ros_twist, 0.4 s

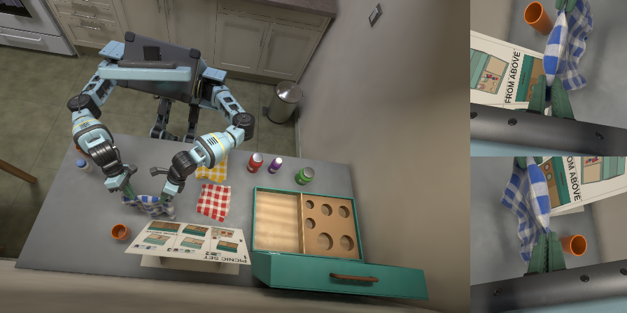R 713 74 179, 41 44 -80, 86 10 50, 3. L 698 193 180, 50 -34 -80, -86 -10 -50, 10. Base. Camera 899 404 1111, -44 3 -90, -20 97 13

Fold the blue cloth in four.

right_twist: {linear: {x: -0.008, y: 0.000, z: -0.013}, angular: {x: 0.00, y: 0.00, z: 0.00}}
right_gripper: {position: 0.004}
left_twist: {linear: {x: -0.010, y: -0.001, z: -0.015}, angular: {x: 0.00, y: 0.00, z: 0.00}}
left_gripper: {position: 0.005}
cmd_vel: {linear: {x: 0.000, y: 0.000}, angular: {z: 0.000}}
